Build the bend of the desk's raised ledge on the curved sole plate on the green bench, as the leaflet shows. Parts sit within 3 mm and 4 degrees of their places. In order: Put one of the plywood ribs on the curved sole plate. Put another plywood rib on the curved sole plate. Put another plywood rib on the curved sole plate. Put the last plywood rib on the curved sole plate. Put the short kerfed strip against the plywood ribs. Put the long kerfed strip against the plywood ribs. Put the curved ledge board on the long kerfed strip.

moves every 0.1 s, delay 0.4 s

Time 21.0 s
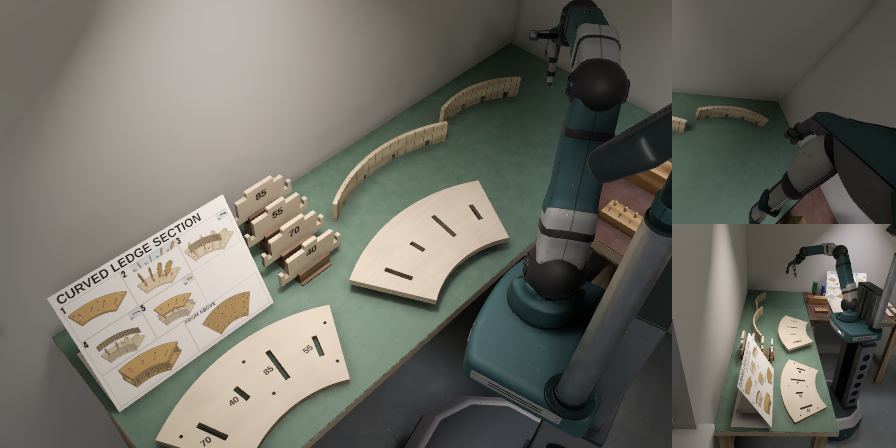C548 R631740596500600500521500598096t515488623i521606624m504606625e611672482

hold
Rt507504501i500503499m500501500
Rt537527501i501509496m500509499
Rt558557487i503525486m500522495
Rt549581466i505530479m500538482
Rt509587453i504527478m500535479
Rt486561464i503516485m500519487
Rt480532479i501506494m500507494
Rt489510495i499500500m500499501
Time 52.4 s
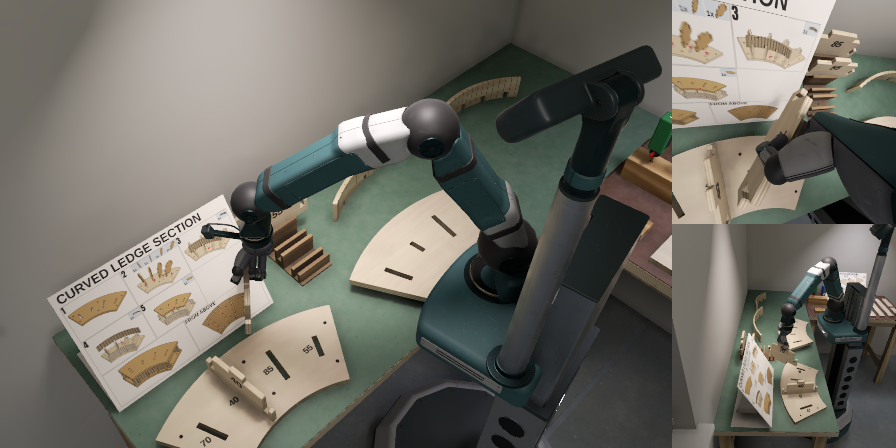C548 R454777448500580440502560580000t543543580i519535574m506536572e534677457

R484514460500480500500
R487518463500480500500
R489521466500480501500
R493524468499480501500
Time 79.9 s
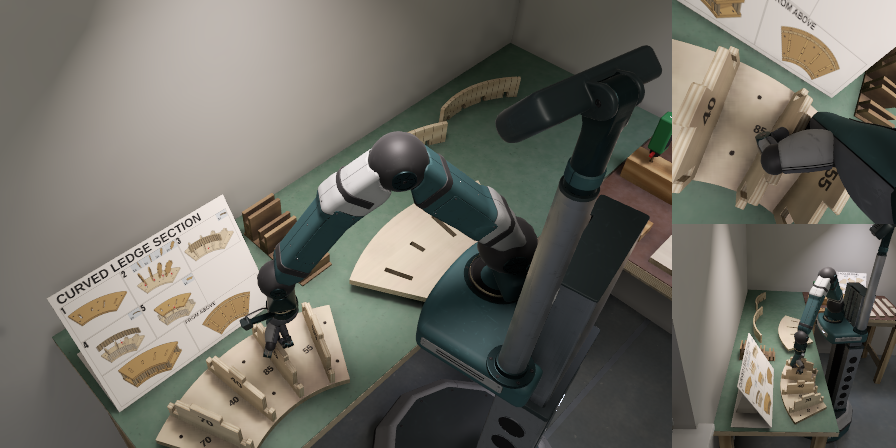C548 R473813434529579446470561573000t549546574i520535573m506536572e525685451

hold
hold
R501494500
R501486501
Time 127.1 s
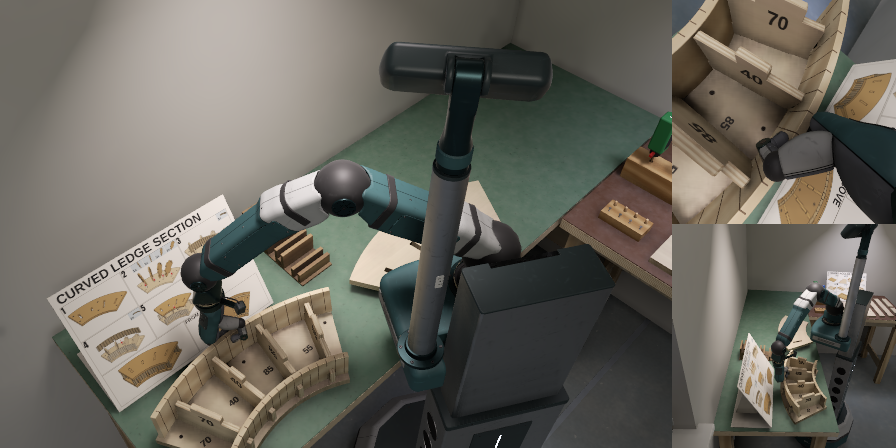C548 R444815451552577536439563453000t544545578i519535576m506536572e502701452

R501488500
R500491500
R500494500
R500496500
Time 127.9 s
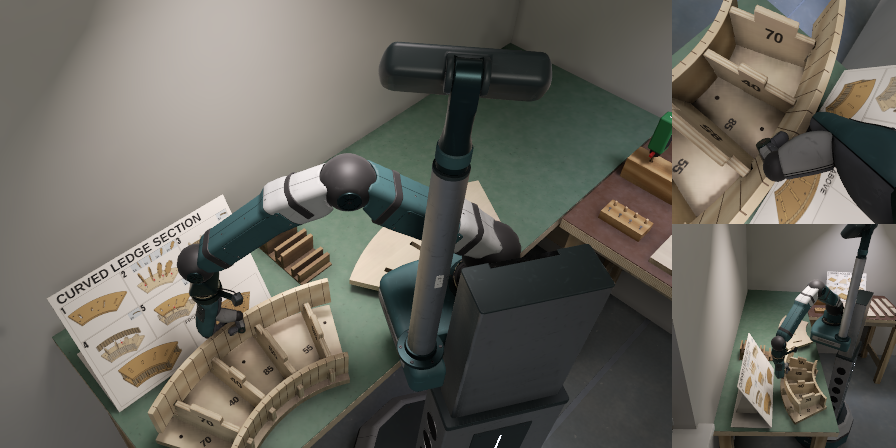C548 R443807451553577536439564453000t544545578i520535576m506536572e504698452

R499496502
R499496502
R500500501
R501503499
R501505499
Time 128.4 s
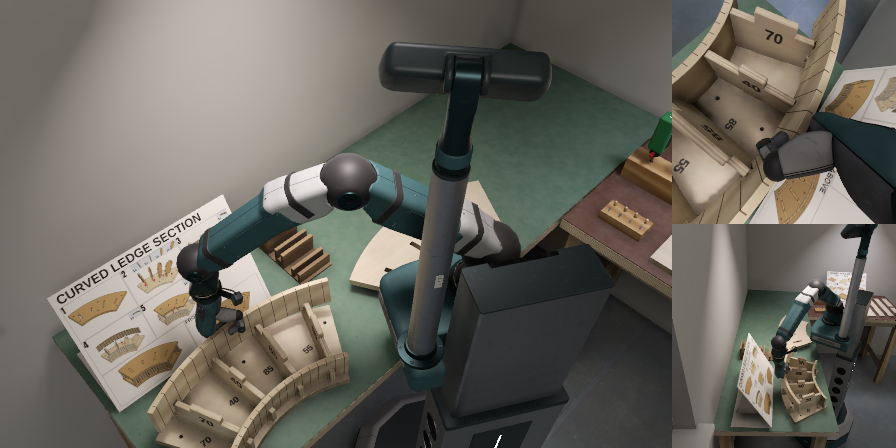C548 R443806451553577536439564453000t544545578i520535576m506536572e504697452

R501505499
R501506500
R501506500
R500505500
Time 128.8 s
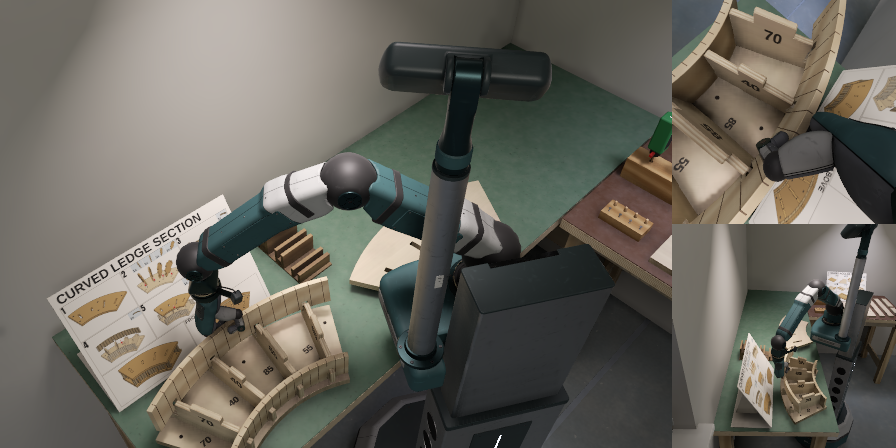C548 R443807451553577536439564453000t544545578i520535576m506536572e504698452

R500505500
R500505500
R501506501
R500505501
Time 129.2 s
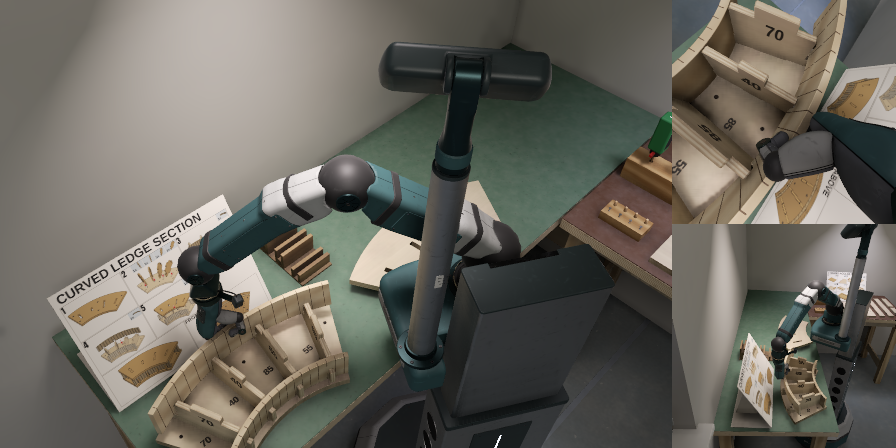C548 R444809451553577536439564453000t544545578i520535576m506536572e503699452

R500505500
R500505500
R501506500
R500506501
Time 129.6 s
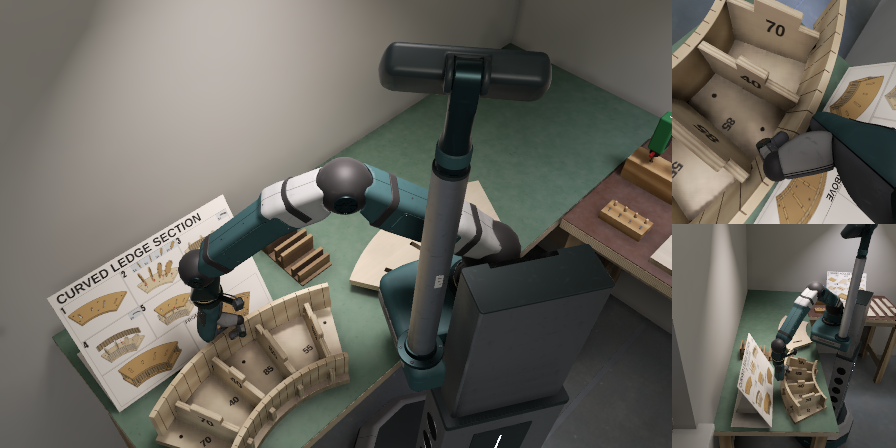C548 R444812451553577536439564453000t544545578i520535576m506536572e502700452

R500506500
R499506500
R499500500
hold
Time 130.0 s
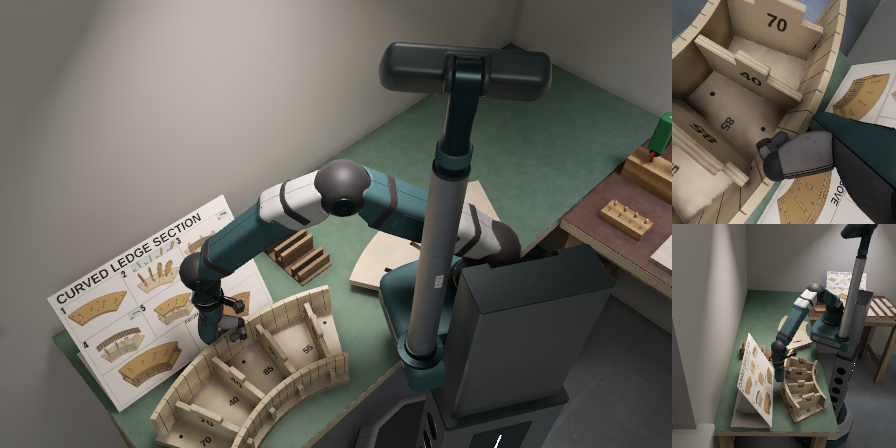C548 R444814451553577536439564453000t544545578i520535576m506536572e501702452

hold
hold
hold
hold
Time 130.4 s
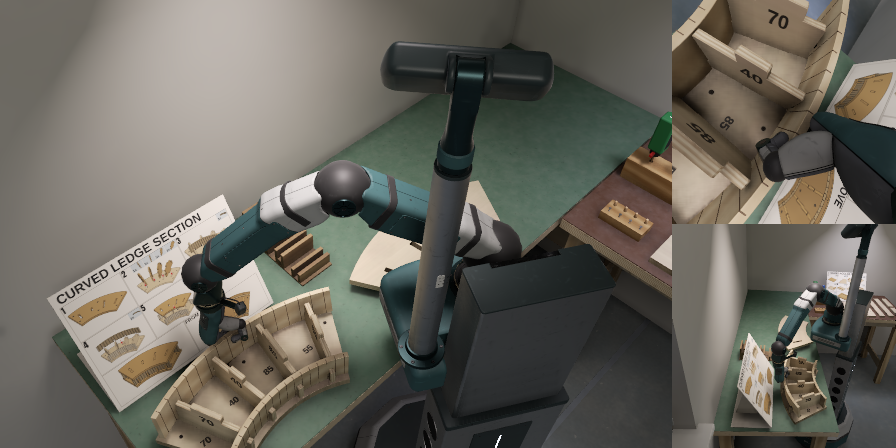C548 R444815451552577536439563453000t544544578i519535576m506536572e501702452

R499495500
R499490500
R499487500
R500486500
R500486500
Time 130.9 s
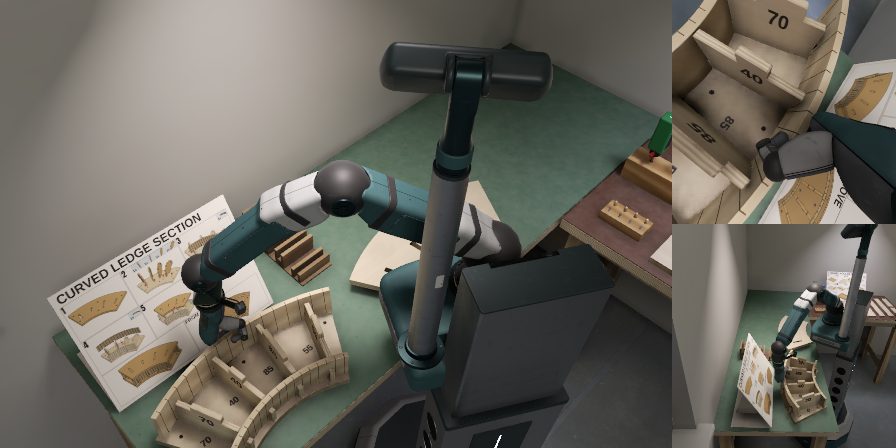C548 R444815451552577536439563453000t544545578i519535576m506536572e502701452

R501487500
R500491500
R500494500
R500496500
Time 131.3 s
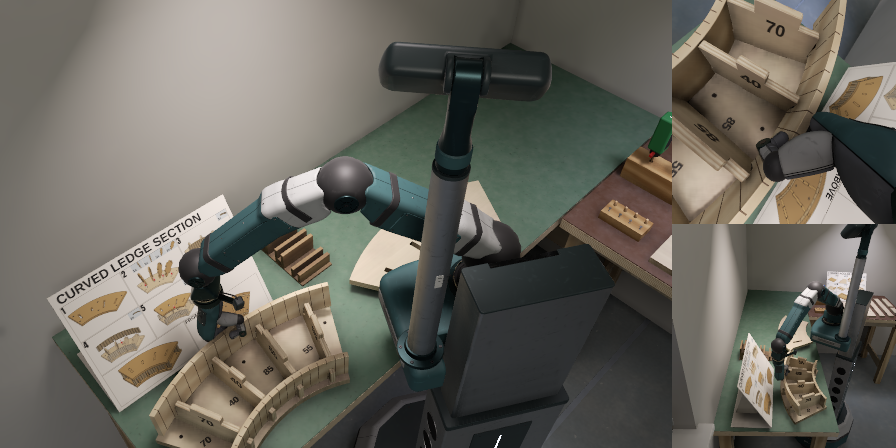C548 R443809451553577536439564453000t544545579i520535576m506536572e503699452

hold
hold
hold
R500498501
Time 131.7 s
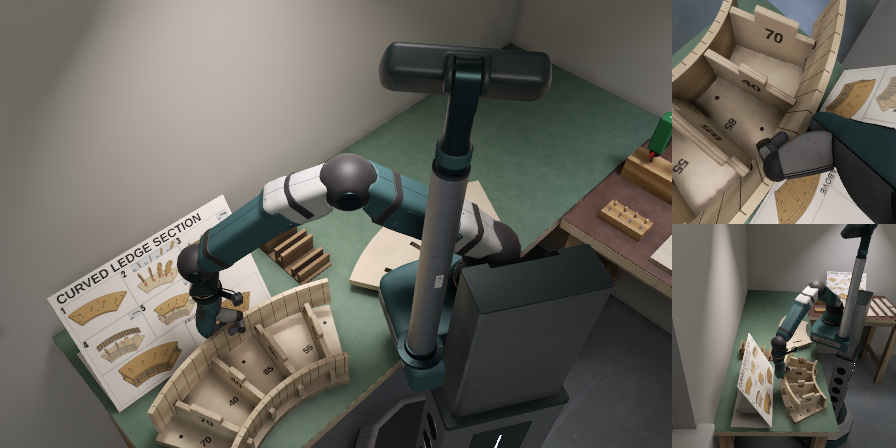C548 R443807451553577536439564453000t544545579i520535576m506536572e504698452

R499496502
R499495502
R500499501
R501503500
R501506499500500499500
R501506499
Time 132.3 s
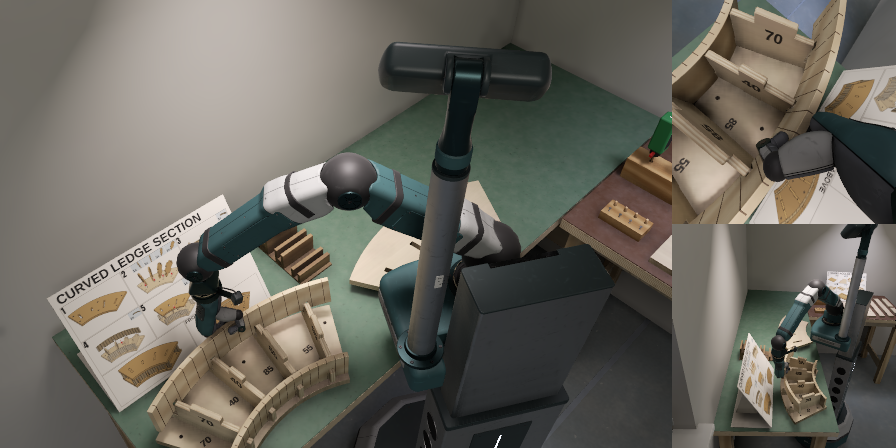C548 R443806451553577536439564453000t544545579i520535576m506536572e504697452

R501505500
R500505500
R500505500
R500506500
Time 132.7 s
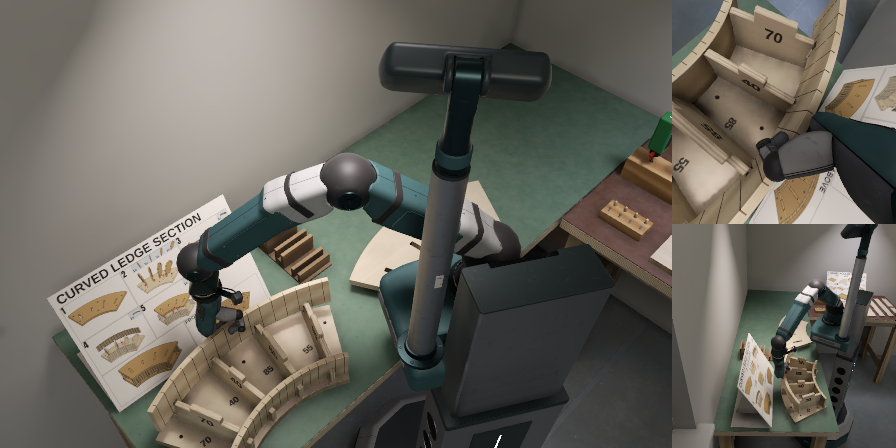C548 R444807451553577536440564453000t544545579i520535576m506536572e503698452

R500505500
R500505501
R500505501
R500505501
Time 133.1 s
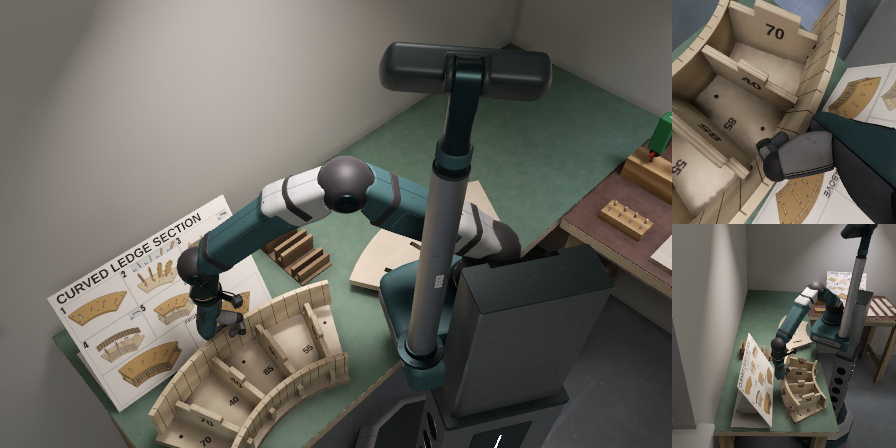C548 R444810451553577536440564453000t544545579i520535576m506536572e503699452

R501505500
R501505500
R501506500
R500506501
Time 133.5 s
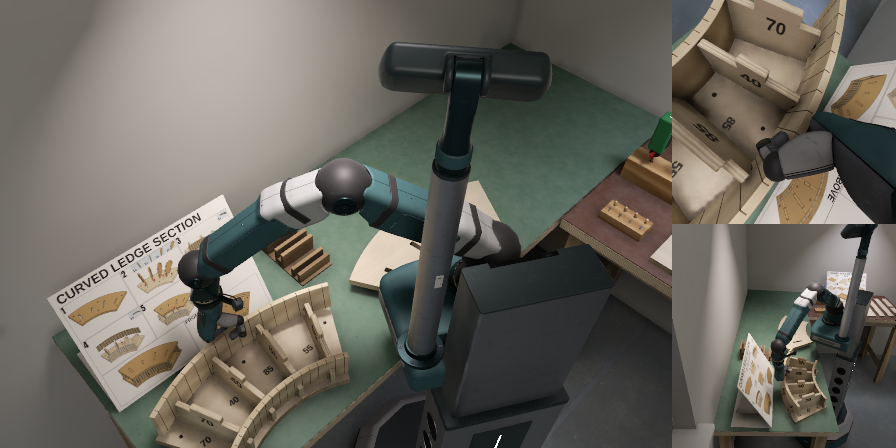C548 R443812451553577536440564453000t544545579i520535576m506536572e502701452

R500506501
R500506501
R500499500
R500499501
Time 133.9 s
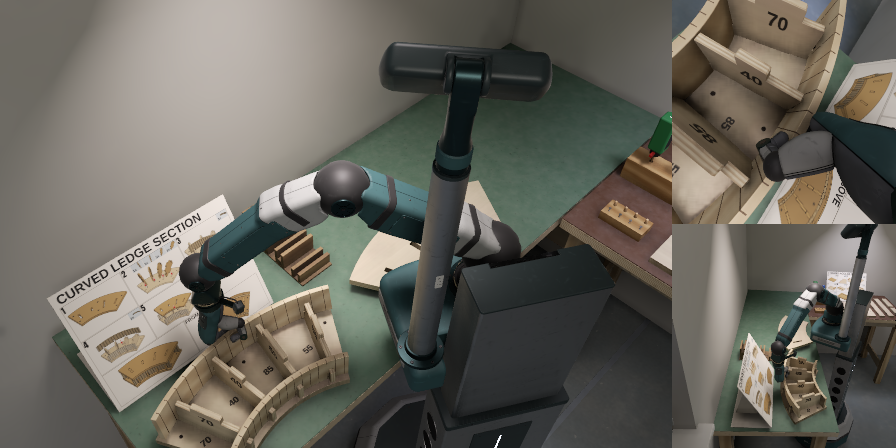C548 R444815451553576536440564453000t544545578i520535576m506536572e501702452

hold
hold
hold
hold
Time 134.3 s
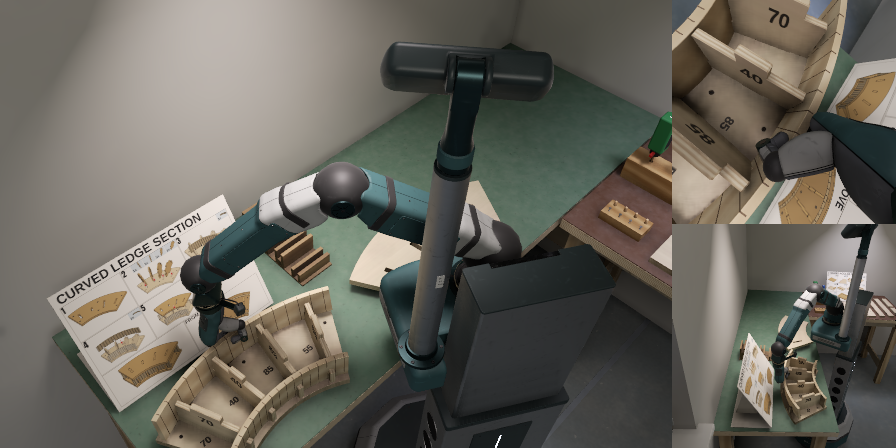C548 R444815451553577536439564453000t544544578i519535576m506536572e501702452

R499494501
R499489501
R499486501
R500486501
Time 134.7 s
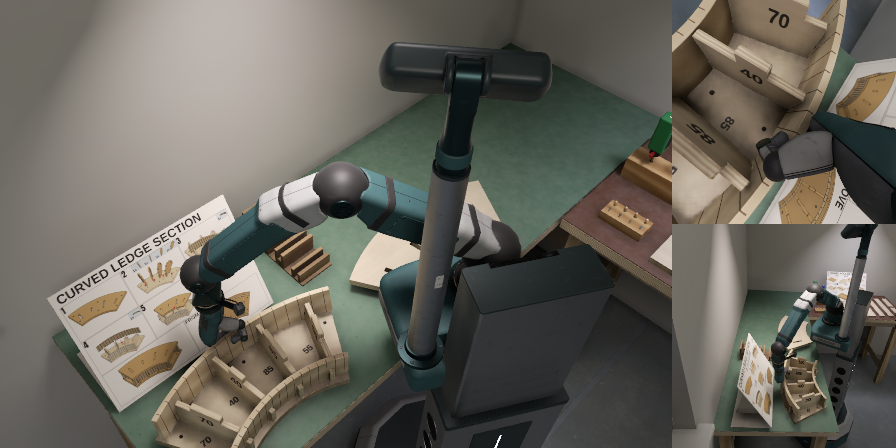C548 R444815451553577536440564453000t544545578i520535576m506536572e501702452

R500486500
R500487500
R501490500
R501493500
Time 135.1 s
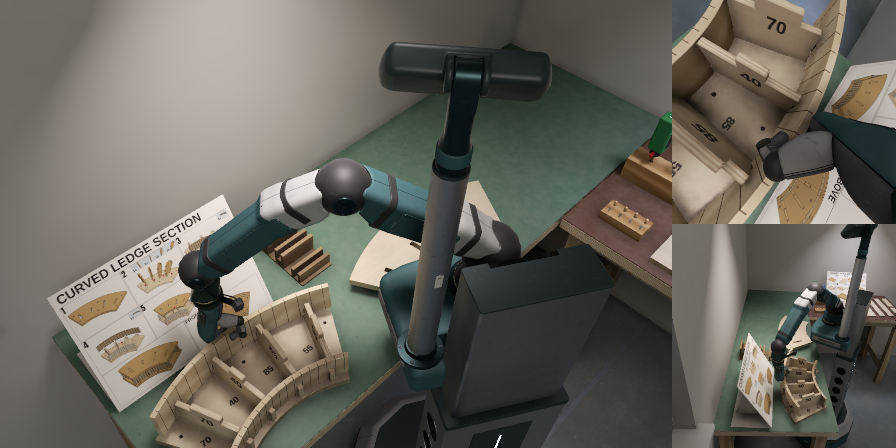C548 R444811451553577536440564453000t544545579i520535576m506536572e502700452

hold
R500498500
hold
hold
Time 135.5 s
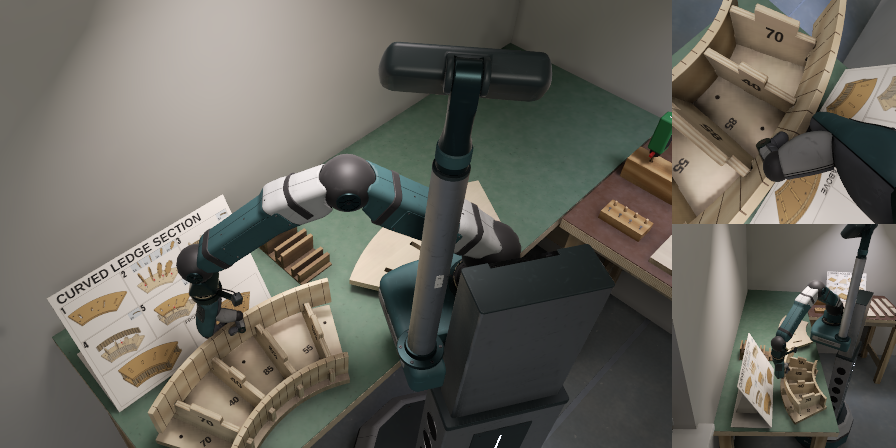C548 R444807451553577536440564453000t544545579i520535576m506536572e504698452

R500500500
R500503500
R500505500
R500505500
R501505500
R501505500
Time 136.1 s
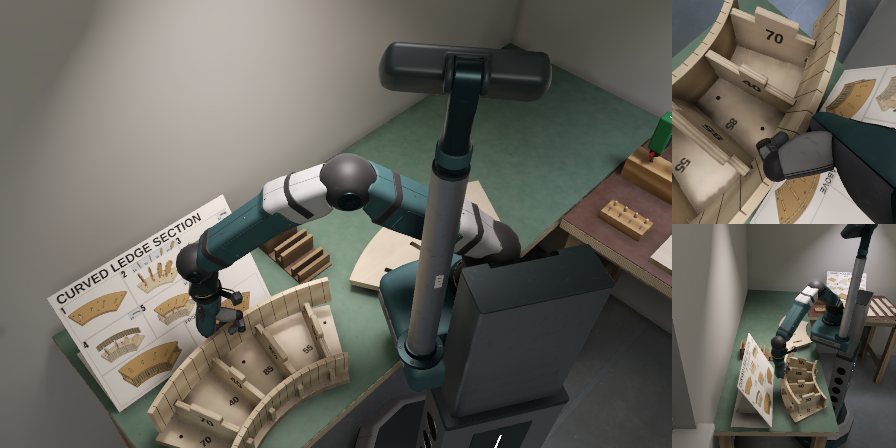C548 R444807451553577536440564453000t544545579i520535576m506536572e504698452

R500506500
R500506500
R500505500
R500505500
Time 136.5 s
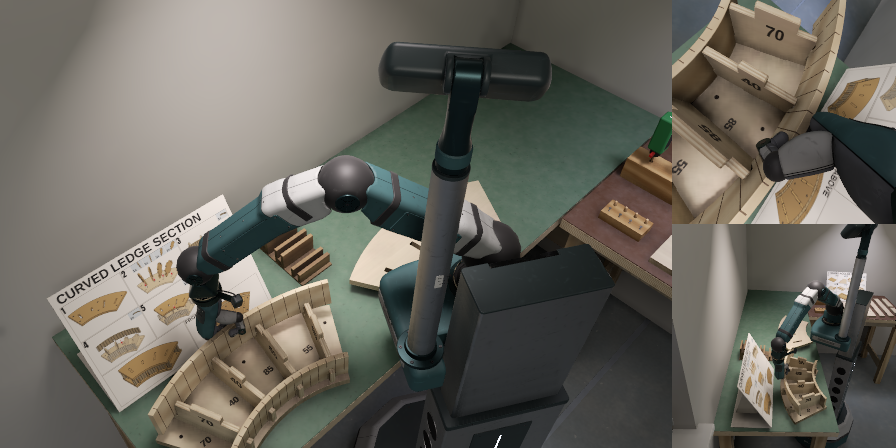C548 R444809451553577536440564453000t544545579i520535576m506536572e503699452

R500505500
R501506500
R501505500
R501505499
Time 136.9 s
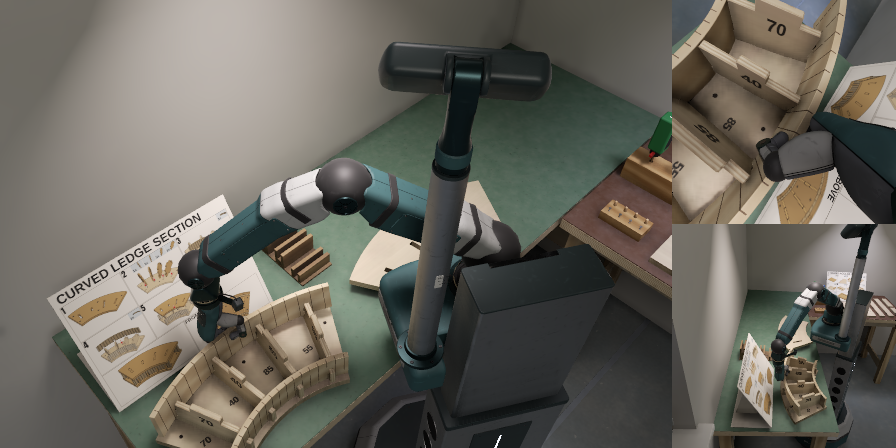C548 R444812451553577536440564453000t544545579i520535576m506536572e502701452

R501505499
R501505499
R502505498
R502506498
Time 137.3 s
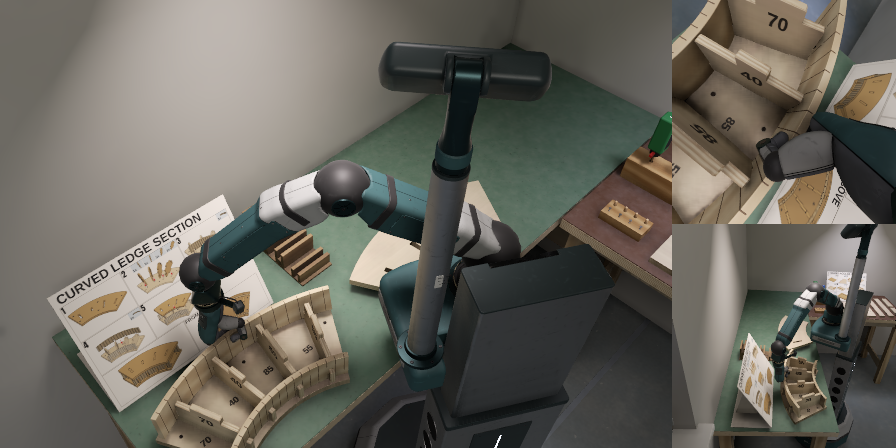C548 R444814451553577536440564453000t544545579i520535576m506536572e501702452

R502506498
R502505498
hold
hold
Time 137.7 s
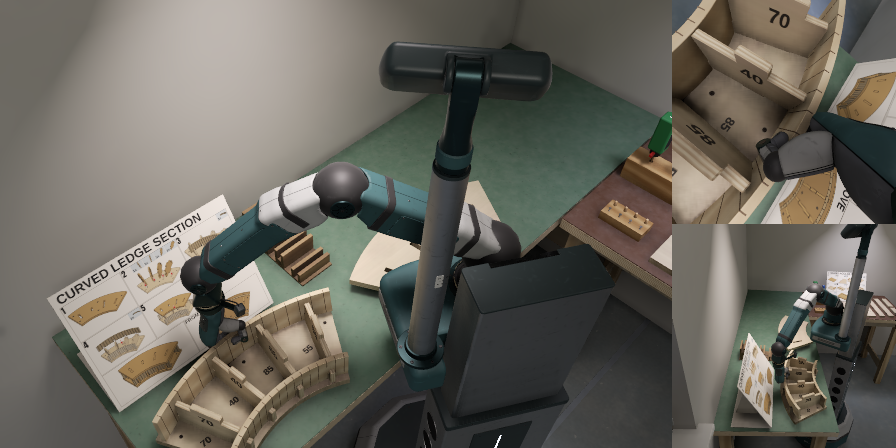C548 R444816451553577536439564453000t544545579i520534575m506536572e501703452

R502503499
hold
Rt502505494
Rt502505493
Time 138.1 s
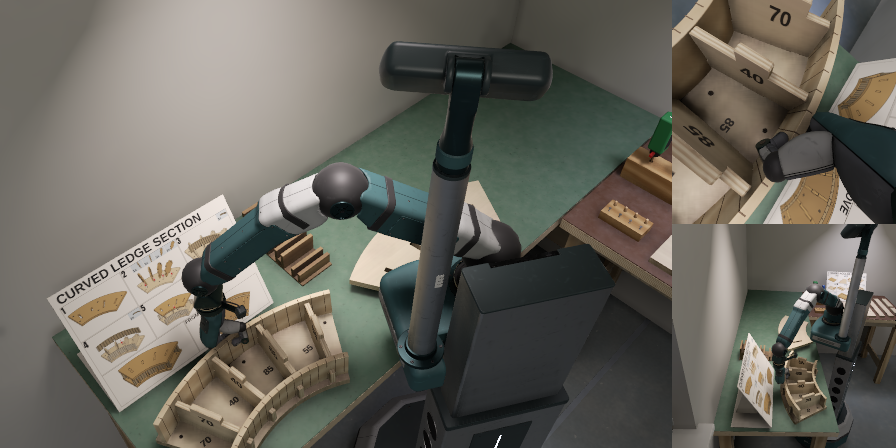C548 R444817450553577536439564453000t544544578i520534575m506536572e501703451

Rt502504493
Rt503503495
Rt503502496
Rt503502496
Rt503501496i500501500
Rt502502495
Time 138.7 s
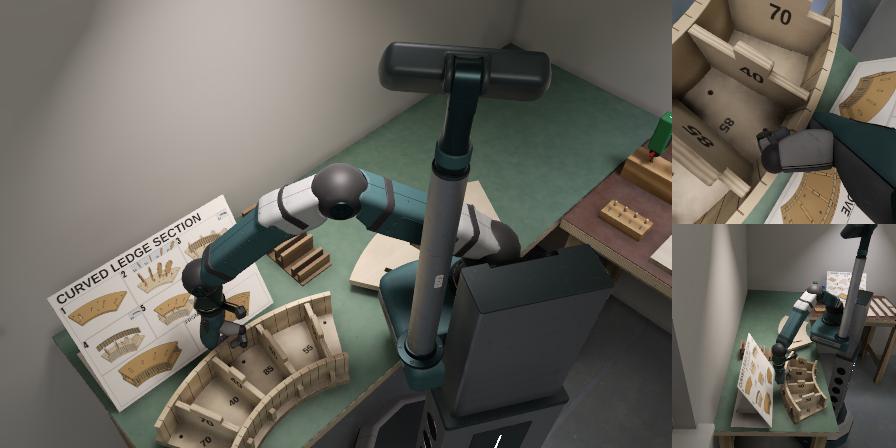C548 R444818450553577536439564453000t548548573i520534574m506536572e501703451

R502501499t501501497
Rt500501499i500500501
Rt499500501
hold
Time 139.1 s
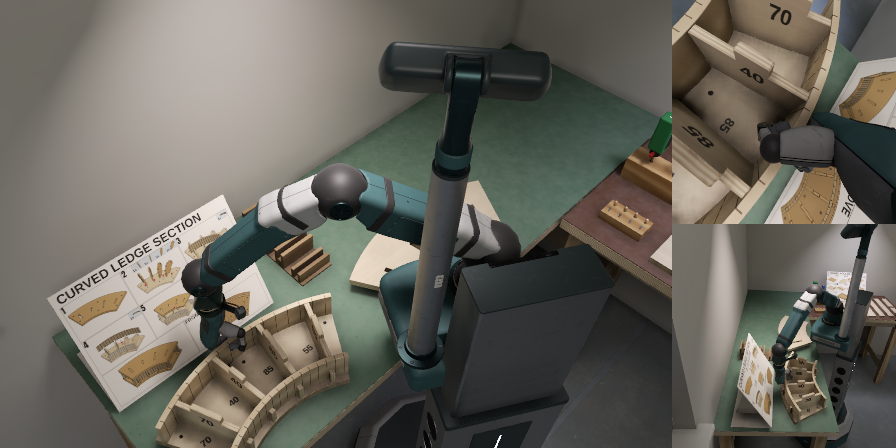C548 R444818450553577536439564453000t553550568i520535574m506536572e501703451

hold
R501501501
R500500502
R499496501
R499490501
R500479500
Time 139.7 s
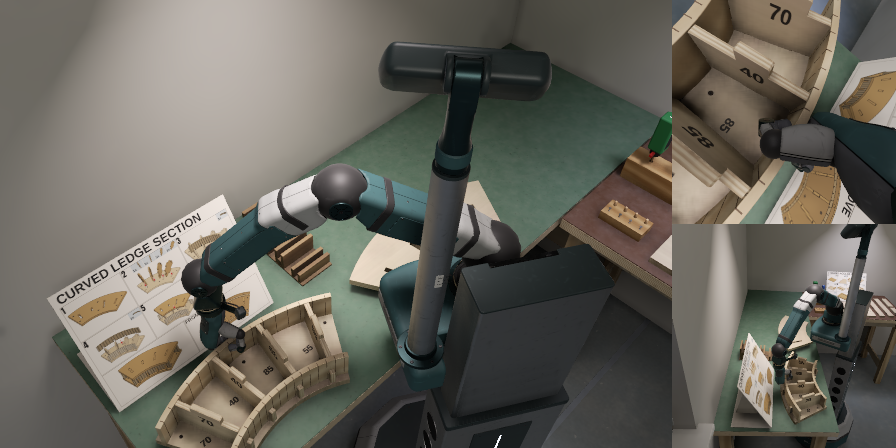C548 R444818450553577536439564453000t552551567i520535574m506536572e500703451

R501470499500497501500
R504473494499485504500
R507481490499472507500
R510487486499464509500
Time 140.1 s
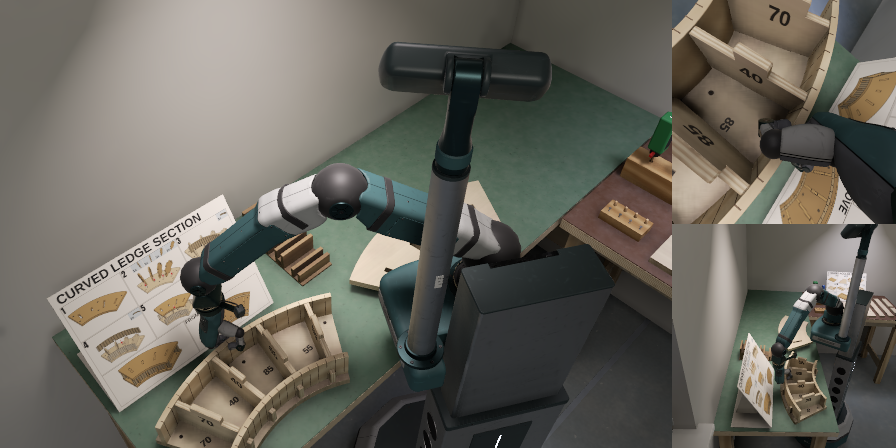C548 R444815451553577536440564453000t553551567i520535575m506536572e502701452

R510488484500461510500
R511489484501461511500
R512488483502461511500
R512487482503461512500
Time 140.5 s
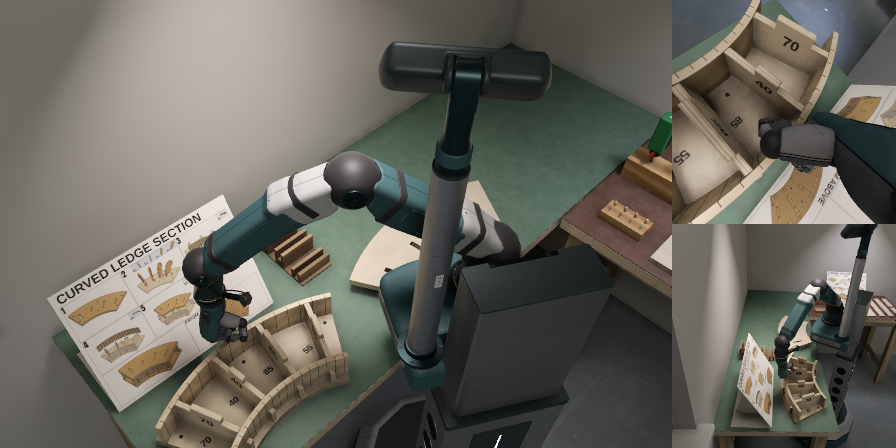C548 R445806449541580545447561441000t553551567i520535575m506536572e507694450

R513487481504461512500
R513487481505462512500
R514486480506462513500
R515486480507462514500
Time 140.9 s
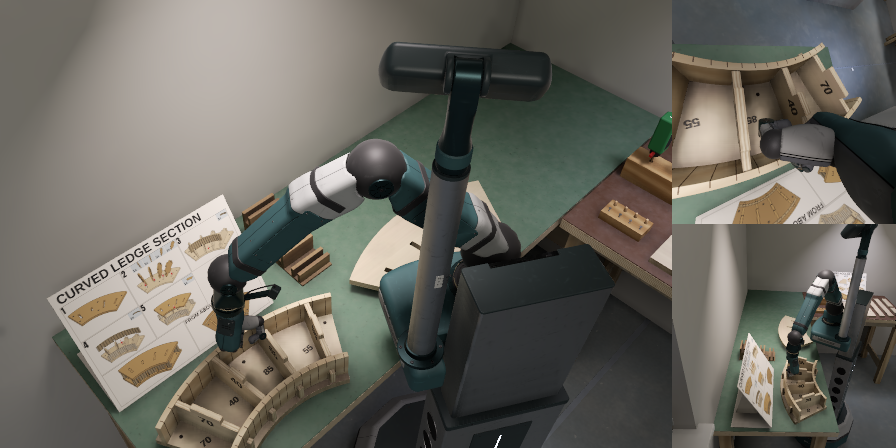C548 R448801442494581558481556419000t553551567i520535575m506536572e519682446

R516485480508463514500
R516485480509463514500
R516485479510464515500
R516486479511465516500
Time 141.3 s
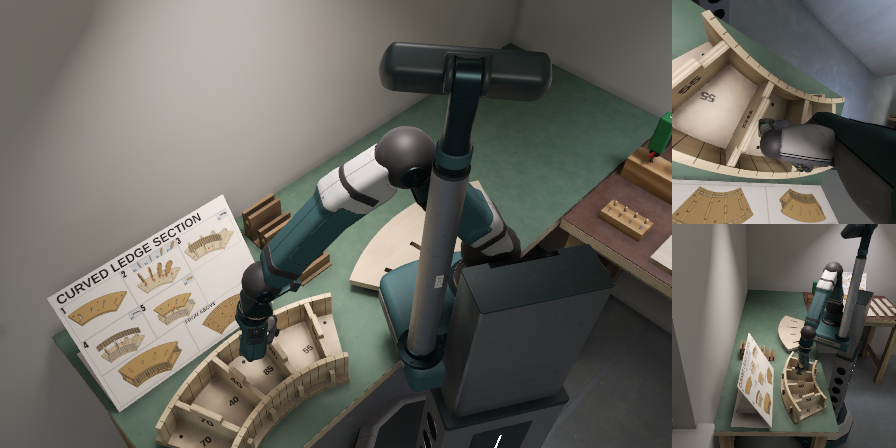C548 R451795434450572548515562423000t553551567i520535575m506536572e531674444

R516487480512466516500
R515488483512469515500
R512490485511474514500
R509492488509480511500
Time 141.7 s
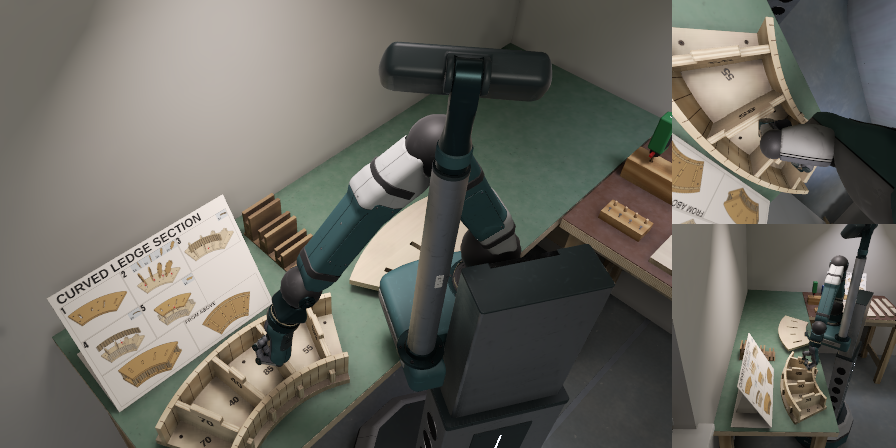C548 R456788425418553522534577446000t553551567i520535575m506536572e542668444

R508494490507484509500
R505496493505489506500
R503498496503493504500
R501499498
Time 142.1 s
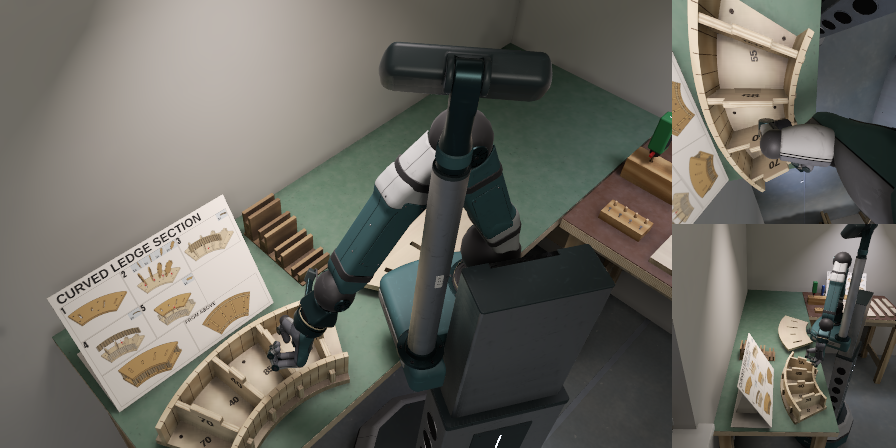C548 R462783417406533492534590474000t553551567i520535575m506536572e548666444

hold
hold
Rt496498504i500495510m500506501
Rt486495510i501495531
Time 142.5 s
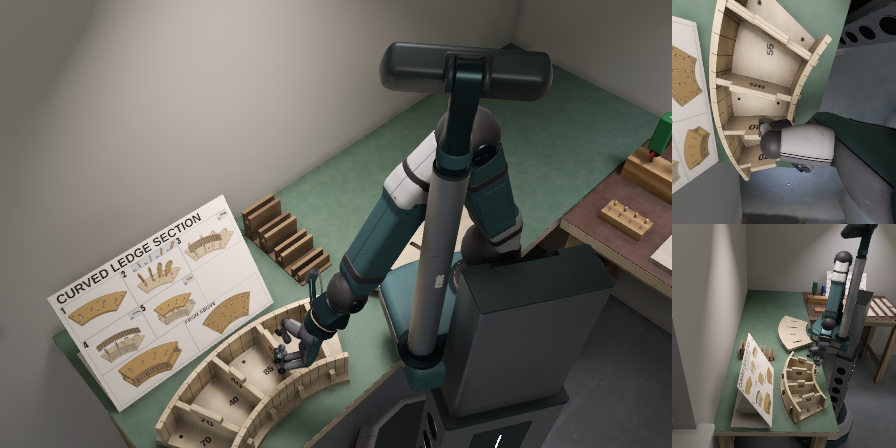C548 R463781414406527481530594484000t553551567i520535575m506536572e550666444

Rt475494512i499508544m500505501
Rt474496509i497522536m500503502
Ri498514515
Rt492499501i499503502
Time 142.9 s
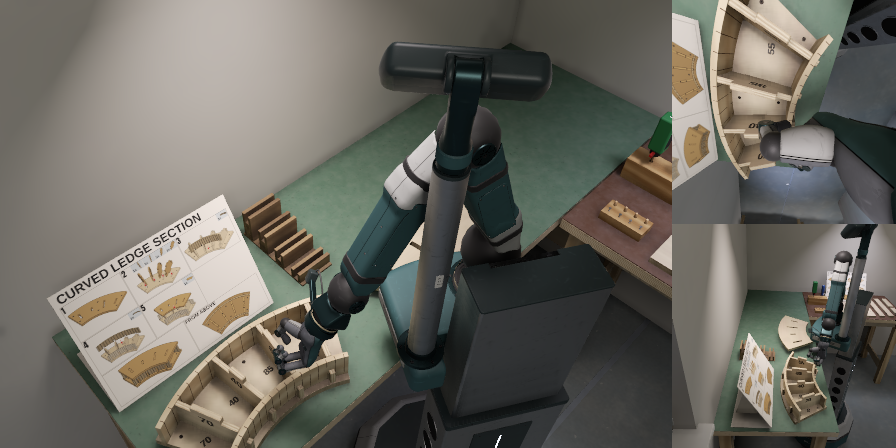C548 R463781414406526480529594484000t547549572i520529589m506540573e550666444

Ri500499500
Ri499502501
hold
Ri501507502m500495502
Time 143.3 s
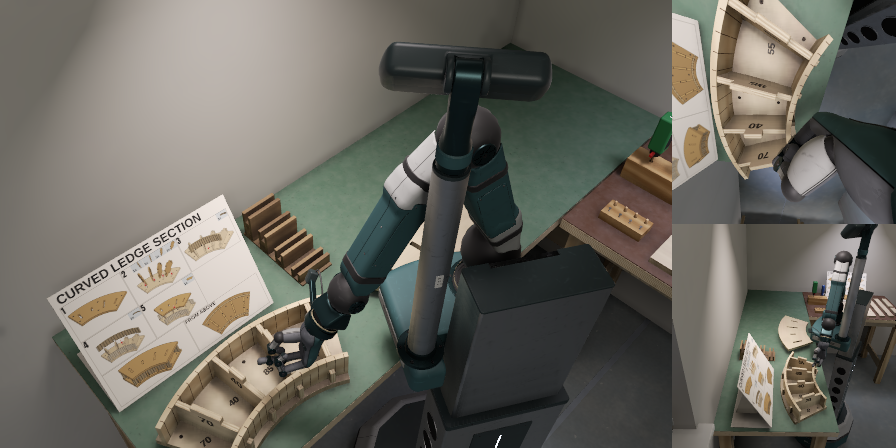C548 R463781414406526480530594484000t522545580i518546624m506543575e550666444

Ri502508502m500500507
Ri502508502m499504510
Ri502508502m499505511
Ri501508502m500506511
Ri501508502m500507510
Ri500508502m500508510
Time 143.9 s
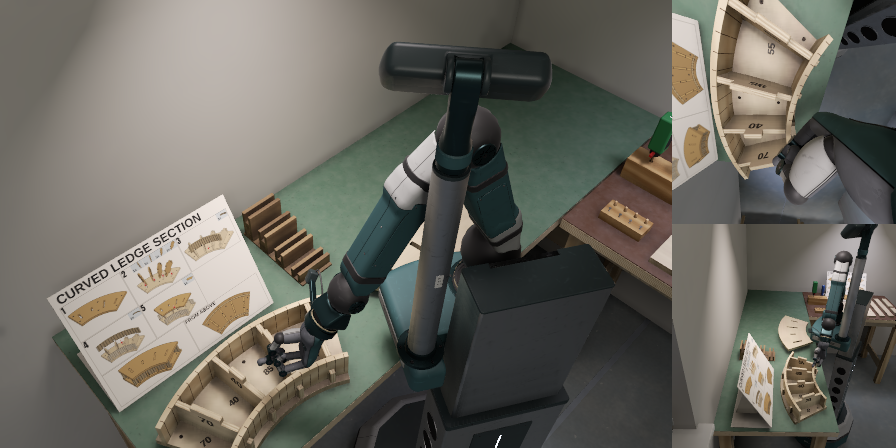C548 R463781414406526480530594484000t521544581i519550625m506541580e550666444

Ri500508502m499509510
Ri500508501m500510509
Ri500508501m500511508
Ri500508501m500511508
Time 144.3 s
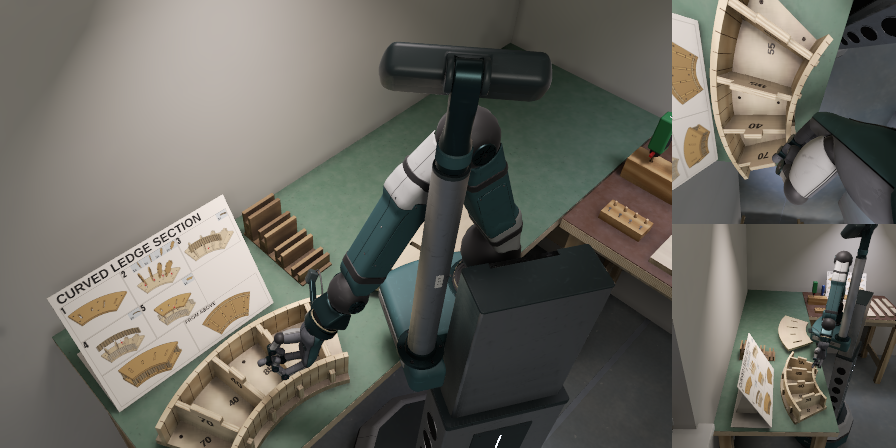C548 R463781414406526480530594484000t521544581i520556627m505550594e550666444

Ri500508501m500508506
Ri501508501m500505505
Ri501508500m500504505
Ri501508500m500503505 B495500495
